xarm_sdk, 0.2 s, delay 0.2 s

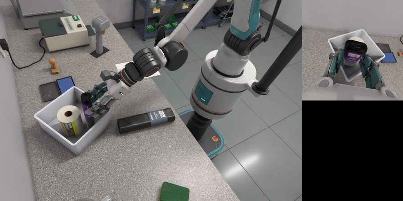R 793 24 152, 73 -16 -67, -22 -98 0, 55. Camera 888 479 732, -40 -51 -77, -86 50 12
arm.set_servo_cartesian([793.1, 24.1, 152.4, -179.8, -48.1, -12.8])
arm.set_gripper_position(392)

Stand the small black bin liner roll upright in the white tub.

arm.set_servo_cartesian([792.4, 24.1, 141.8, -179.9, -47.9, -12.8])
arm.set_gripper_position(302)
